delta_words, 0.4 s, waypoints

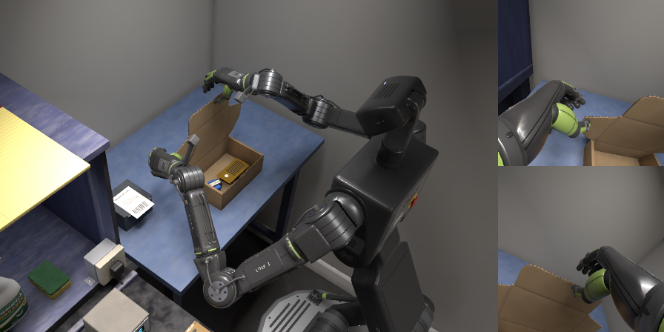R -33 965 1246, -44 87 21, -68 -48 56, 32, tips 15 23 124, 21 70 125, 4 70 125, -12 71 122, -28 73 109. L -147 1073 1079, 13 59 80, 98 7 -21, 32, tips 15 -23 124, 21 -70 125, 4 -70 126, -12 -71 121, -27 -73 110. Base. Camera 1294, 6 71 70, 100 -9 0

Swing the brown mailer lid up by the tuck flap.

R right 0t500501500i500500500m500500500r500500500l500500500 L right 1 away 1 close 1t500499500m500500500r500500500l500500500 B500500500
